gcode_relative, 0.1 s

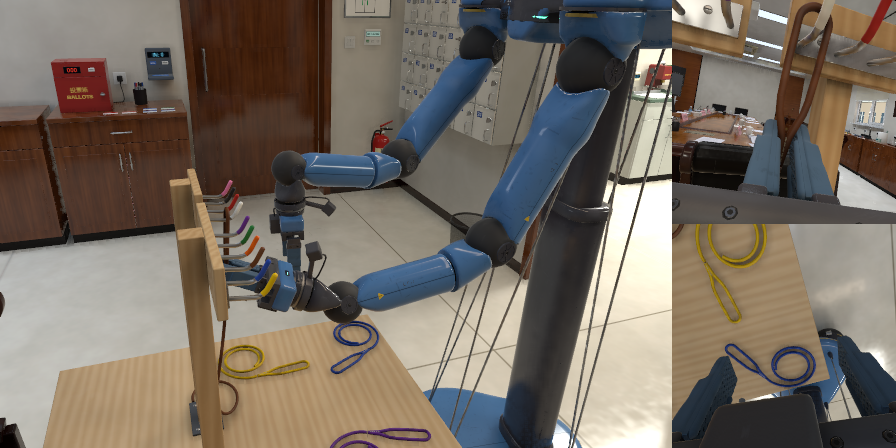R 610 18 221, 0 0 -100, 0 -100 0, 94. L 758 296 363, 93 -3 38, -4 -100 0, 13. Base. Camera 725 1068 773, -19 -90 -40, -98 20 2

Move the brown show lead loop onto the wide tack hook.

T2 G91 G1 X-7.7 Y-0.9 Z11.5 A0.0 B0.0 C0.0 S0.0
